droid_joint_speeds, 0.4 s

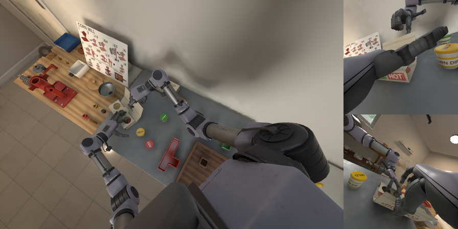R joints 25 -2 89 67 -93 -66, 537 -42 956, 6 53 -85, 9 84 53, 25, tips 15 18 108, 23 74 110, 5 43 75, -11 40 66, -27 38 60. L joints 18 3 78 67 -78 -56, 527 90 844, -6 -54 -84, -53 73 -43, 56, tips 122 -26 45, 22 -62 122, 5 -131 112, -19 -134 108, -44 -121 87. Torso joints 500. Base. Camera 200 -34 1585, 24 -20 -95, -65 -76 0

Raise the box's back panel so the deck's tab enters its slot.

[0.03, -0.18, 0.06, -0.18, -0.04, 0.08, 0.76, 0.002, 0.003, -0.001, 0.000, 0.000, 0.000, 0.000, 0.000, 0.000, 0.000, 0.000, 0.000, 0.000, 0.000, 0.000, 0.00, -0.01, 0.00, 0.00, 0.00, 0.00, 0.45, 0.000, 0.000, 0.000, 0.000, 0.000, 0.000, 0.000, 0.000, 0.000, 0.000, 0.000, 0.000, 0.000, 0.000, 0.000, 0.000, 0.000, 0.000, 0.000]
